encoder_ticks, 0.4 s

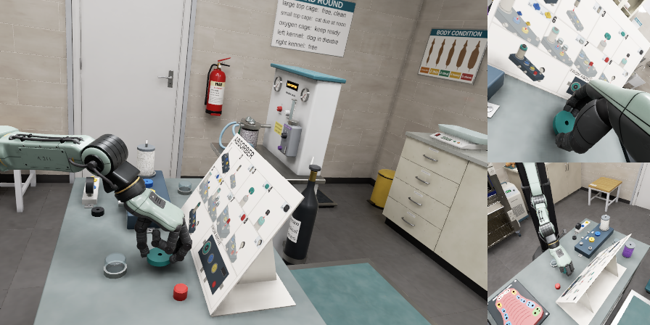R joints -3 23 77 11 -64 -17, 722 90 37, 0 0 -100, 94 33 0, 47, tips 20 21 149, 31 87 150, 7 86 150, -13 48 73. Torso joints 791. Base. Camera 1038 -528 524, -23 92 -33, 95 29 15
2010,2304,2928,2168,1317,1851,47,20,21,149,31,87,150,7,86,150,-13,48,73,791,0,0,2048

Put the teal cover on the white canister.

1941,2256,3069,2162,1228,1867,32,22,47,144,29,74,147,7,73,146,-13,50,69,791,0,0,2048
